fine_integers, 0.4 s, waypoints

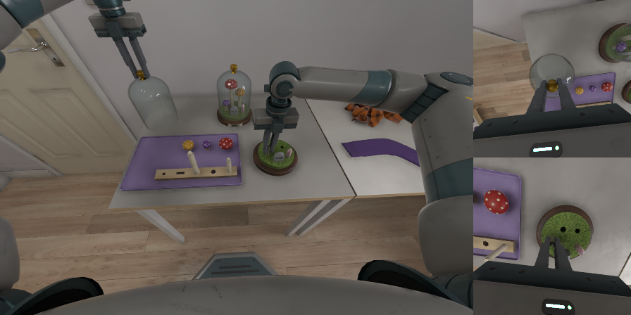R 526 -139 68, 0 0 -100, 1 -100 0, 12. L 747 310 248, -1 0 -100, 1 -100 0, 27. Base. Head -3 52. Camera 131 -3 536, 61 -3 -79, -5 -100 0
52641,-13897,6782,-31410,-139,34,1189,74703,30950,24757,31372,89,-93,2689,0,0,0,-477,9094

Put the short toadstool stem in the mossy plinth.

52644,-13957,6463,-31418,-140,21,0,74679,30942,24869,31363,90,-92,24,0,-4,1,-482,9093
